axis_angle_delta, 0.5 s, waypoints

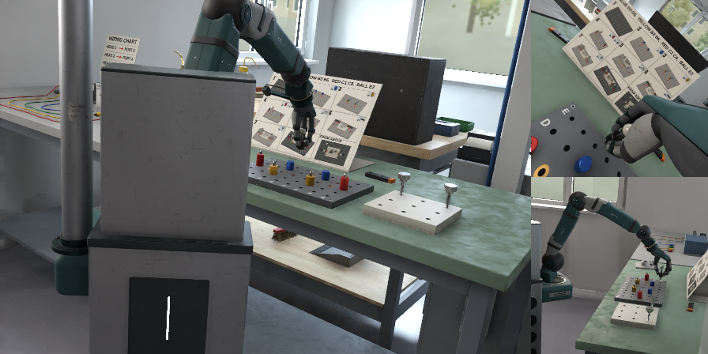R 531 -312 947, -1 0 -100, 82 -57 0, 14, tips 15 32 124, 21 62 125, 4 61 125. Base. Camera -976 -55 1272, 96 -10 -28, -8 -99 9

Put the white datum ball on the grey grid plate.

position: 3.0 3.2 -3.4; rotation: -0.01 -0.10 0.99 4.1; gripper: 0.0; thumb: 0.1 1.4 -0.4; index: -0.1 -1.0 -0.3; middle: 0.0 -0.5 -0.2
base: 0.0 0.0 0.0
